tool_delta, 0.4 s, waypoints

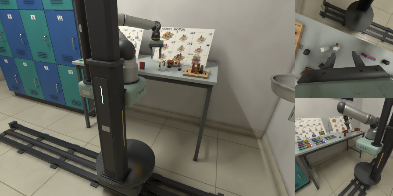R 71 276 1278, 3 96 -26, -100 1 -8, 54. Base. Camera 1141, 1 44 90, 100 -2 0

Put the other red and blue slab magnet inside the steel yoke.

R467602512492471547500 B500500500
